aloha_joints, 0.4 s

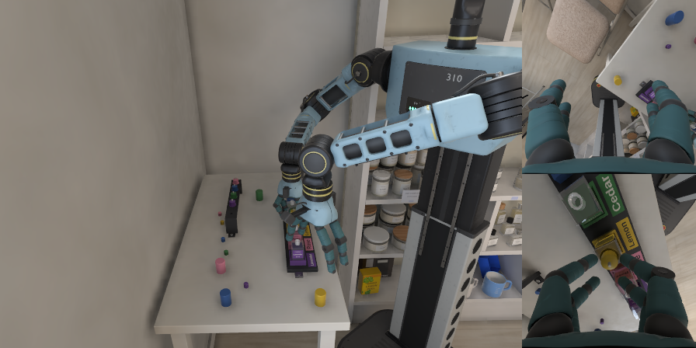R joints -8 56 -22 119 -135 83 99, 330 -300 92, 0 0 -100, -44 90 0, 29, tips 18 -22 131, 19 22 131, -19 21 131, -19 -21 131. L joints 101 3 -120 68 -68 67 -32, 520 0 242, 0 0 -100, 0 -100 0, 112, tips 19 66 131, 19 -66 131, -19 -66 131, -19 66 131. Torso joints 895. Base. Camera 958 430 741, -51 -73 -46, -81 59 -4
[1.758, 0.059, -2.099, 1.194, -1.180, 1.177, -0.565, 1.00, 0.019, 0.066, 0.131, 0.019, -0.066, 0.131, -0.019, -0.066, 0.131, -0.019, 0.066, 0.131, -0.143, 0.973, -0.381, 2.069, -2.351, 1.454, 1.733, 0.26, 0.018, -0.022, 0.131, 0.019, 0.022, 0.131, -0.019, 0.021, 0.131, -0.019, -0.021, 0.131, 0.895, 0.000, 0.000, 0.000]

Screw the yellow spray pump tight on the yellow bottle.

[1.758, 0.059, -2.099, 1.195, -1.180, 1.177, -0.565, 1.00, 0.019, 0.066, 0.131, 0.019, -0.066, 0.131, -0.019, -0.066, 0.131, -0.019, 0.066, 0.131, -0.040, 1.130, -0.588, 2.125, -2.291, 1.333, 0.831, 0.25, 0.018, -0.022, 0.131, 0.019, 0.022, 0.132, -0.019, 0.022, 0.131, -0.019, -0.022, 0.131, 0.895, 0.000, 0.000, 0.000]
